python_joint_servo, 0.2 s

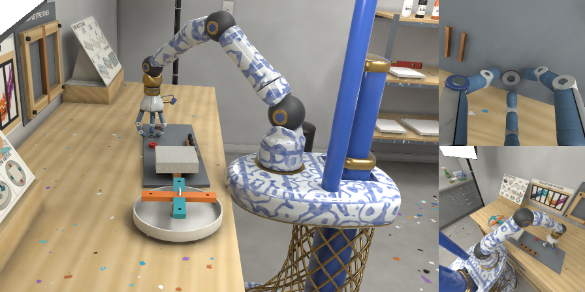R joints 33 42 -4 87 4 52 -128, 492 -301 890, 0 1 -100, 0 100 1, 42, tips 0 -29 147, 25 15 146, -25 14 147. Torso joints 530. Base. Camera 357 1231 1475, -8 -92 -38, -100 5 8
arm.servo_j([0.570, 0.734, -0.064, 1.515, 0.069, 0.900, -2.233])
arm.gripper.move(0.042)
arm.move_thumb(0.000, -0.029, 0.147)
arm.move_index(0.025, 0.015, 0.146)
arm.move_middle(-0.025, 0.014, 0.147)
torso.move(0.530)
base.move(0.000, 0.000, 0.000)

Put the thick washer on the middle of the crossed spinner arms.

arm.servo_j([0.570, 0.742, -0.063, 1.518, 0.069, 0.888, -2.232])
arm.move_middle(-0.025, 0.015, 0.146)
